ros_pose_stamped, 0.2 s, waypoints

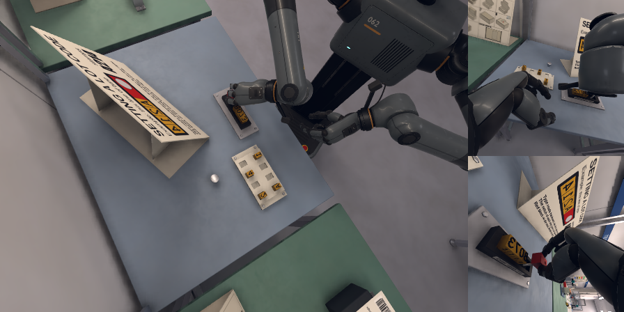R 514 -294 74, -23 -60 -76, 79 -57 21, 7, tips 16 30 123, 25 62 124, 6 45 64, -14 43 57. L 468 -44 121, -11 -72 -68, -99 1 15, 17, tips 16 -23 123, 26 -70 125, 6 -44 75, -13 -40 66. Base. Camera 879 -118 715, -29 -8 -95, -58 80 11
right_pose: {position: {x: 0.5144, y: -0.2938, z: 0.0736}, orientation: {x: 0.852, y: 0.395, z: -0.247, w: 0.238}}
right_gripper: {position: 0.0068}
right_thumb: {thumb_x: 0.0163, thumb_y: 0.0302, thumb_z: 0.1231}
right_index: {index_x: 0.0249, index_y: 0.0621, index_z: 0.1243}
right_middle: {middle_x: 0.0056, middle_y: 0.0451, middle_z: 0.0637}
right_ring: {ring_x: -0.0136, ring_y: 0.0430, ring_z: 0.0567}
left_pose: {position: {x: 0.4676, y: -0.0442, z: 0.1212}, orientation: {x: 0.665, y: -0.631, z: 0.229, w: 0.327}}
left_gripper: {position: 0.0168}
left_thumb: {thumb_x: 0.0163, thumb_y: -0.0234, thumb_z: 0.1233}
left_index: {index_x: 0.0256, index_y: -0.0697, index_z: 0.1250}
left_middle: {middle_x: 0.0056, middle_y: -0.0436, middle_z: 0.0745}
left_ring: {ring_x: -0.0131, ring_y: -0.0401, ring_z: 0.0664}
base: {forward: 0.0000, left: 0.0000, turn_left: 0.000}

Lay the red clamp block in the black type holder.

right_pose: {position: {x: 0.5137, y: -0.2936, z: 0.0715}, orientation: {x: 0.849, y: 0.403, z: -0.245, w: 0.240}}
right_gripper: {position: 0.0000}
right_thumb: {thumb_x: 0.0194, thumb_y: 0.0450, thumb_z: 0.1190}
right_index: {index_x: 0.0239, index_y: 0.0482, index_z: 0.1194}
right_middle: {middle_x: 0.0056, middle_y: 0.0451, middle_z: 0.0636}
right_ring: {ring_x: -0.0135, ring_y: 0.0431, ring_z: 0.0567}
left_pose: {position: {x: 0.4674, y: -0.0441, z: 0.1212}, orientation: {x: 0.665, y: -0.631, z: 0.229, w: 0.327}}
left_gripper: {position: 0.0169}
left_thumb: {thumb_x: 0.0164, thumb_y: -0.0233, thumb_z: 0.1234}
left_index: {index_x: 0.0255, index_y: -0.0697, index_z: 0.1250}
left_middle: {middle_x: 0.0056, middle_y: -0.0438, middle_z: 0.0742}
left_ring: {ring_x: -0.0132, ring_y: -0.0402, ring_z: 0.0661}
base: {forward: 0.0001, left: 0.0000, turn_left: 0.000}
